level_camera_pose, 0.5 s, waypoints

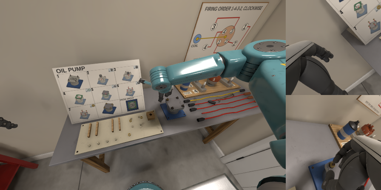R 119 393 372, 0 100 0, 68 0 73, 11, tips 17 28 107, 17 66 108, 6 44 74. L -473 330 116, 0 100 0, 25 0 -97, 96, tips 15 12 123, 21 -106 124, 4 -106 125. Base. Head -14 44. Camera 481, 0 70 71, 100 0 0
R530598343500600500568500573011t500500500i500500500m500500500 L382583279500600500525500403096t500500500i500500500m500500500 B500500500 E500500

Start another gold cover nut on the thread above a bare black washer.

R509603333501600500475500597011m500500499
